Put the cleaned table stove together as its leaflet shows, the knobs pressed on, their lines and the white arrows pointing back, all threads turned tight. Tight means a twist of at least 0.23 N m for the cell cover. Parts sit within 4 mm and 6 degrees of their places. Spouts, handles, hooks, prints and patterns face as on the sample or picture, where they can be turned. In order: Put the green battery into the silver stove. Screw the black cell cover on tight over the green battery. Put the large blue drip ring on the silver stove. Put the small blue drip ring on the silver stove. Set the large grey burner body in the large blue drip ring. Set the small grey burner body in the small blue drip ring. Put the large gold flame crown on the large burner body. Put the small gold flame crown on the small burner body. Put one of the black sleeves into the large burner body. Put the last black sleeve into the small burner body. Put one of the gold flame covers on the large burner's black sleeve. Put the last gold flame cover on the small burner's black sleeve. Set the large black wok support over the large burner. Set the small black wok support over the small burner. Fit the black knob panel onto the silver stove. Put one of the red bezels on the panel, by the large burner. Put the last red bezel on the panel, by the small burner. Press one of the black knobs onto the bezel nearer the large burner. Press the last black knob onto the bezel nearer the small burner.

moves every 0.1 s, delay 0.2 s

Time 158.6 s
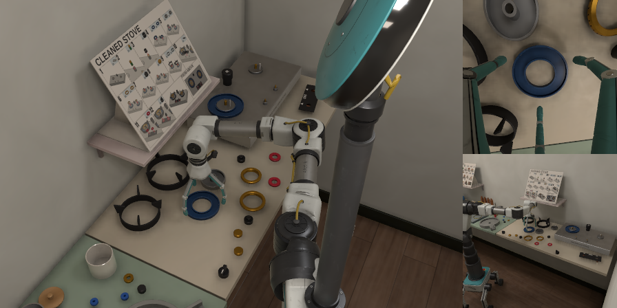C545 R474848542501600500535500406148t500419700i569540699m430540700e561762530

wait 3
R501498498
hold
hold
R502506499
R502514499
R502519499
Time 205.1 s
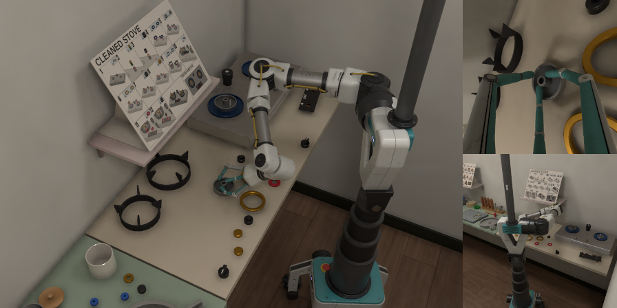C545 R493850564432564536557577470031t500478699i519510699m481510699e531766618

R501495499e500493499
R501491499e499486497
R501486498e498478496
R501486499e499480498
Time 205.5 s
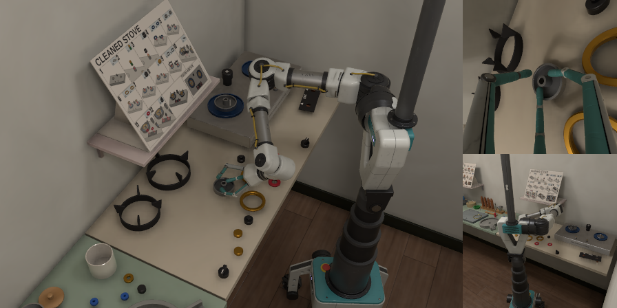C545 R493850564432564536557577470038t500475700i522513699m478513699e531765618

R501490499
hold
hold
hold
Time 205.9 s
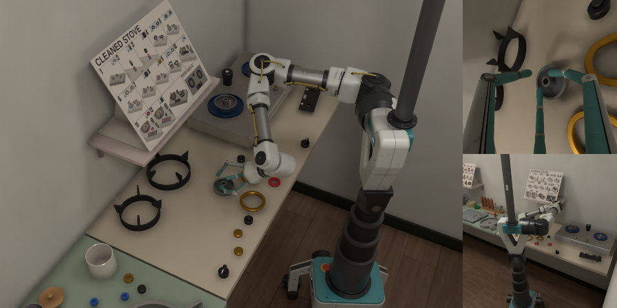C545 R493846564432564536557577471039t500475700i522513699m477513700e530759617

hold
R501498499500499497500t500494500i505502500m496503500
R500497500499498493500t500489500i510505500m491505500
R499495500497496488500t500485500i513507500m487507500
R499494501496494483500t500484500i514508500m485508500
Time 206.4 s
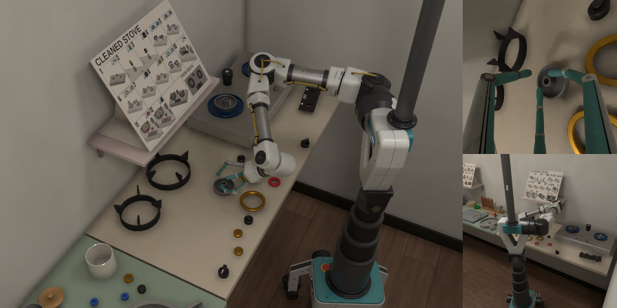C545 R494846564432565535558576471041t500473700i524514699m476514700e530759617

R498494501495493480500t500484500i514509500m485509500
R498494501495492479500t500488500i511507500m489507500
R497494501494492479500
R497494501493492479500
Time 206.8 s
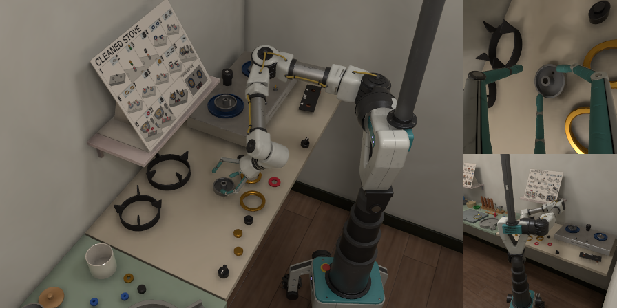C545 R494845564442576530571565472083t500452700i541524699m458524700e533756624

R497494500492492479500e514498525
R497495500492493479500i501500500
R497495500492493479500
R497496501491493479500
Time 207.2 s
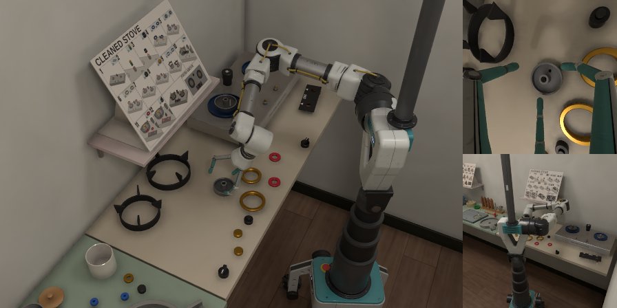C545 R494845564461590520587544475096t500445700i547527699m453528700e538754633

R497496501491494479500
R496496501491494480500
R497496500492495483500
R498497499493496487500
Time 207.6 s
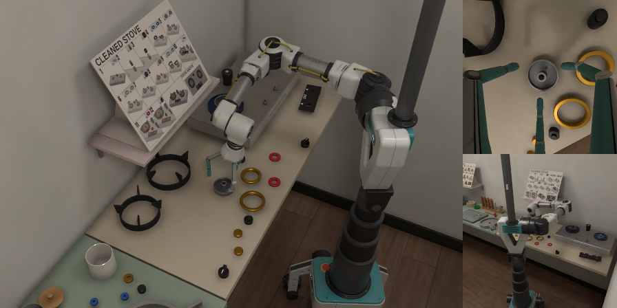C545 R494844564482598509596519479096t500445700i548527699m453528700e540756638

R499497499
hold
hold
hold
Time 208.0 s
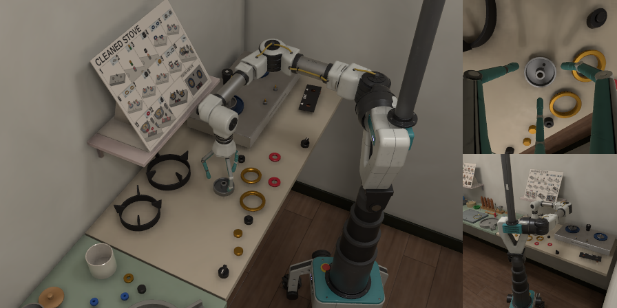C545 R494844563499600501599501483096t500445700i548527699m453528700e541759638

R501499499500500500500
hold
R501502499500501500500
R501508499500503500500
R501516500501504500500
R501523500
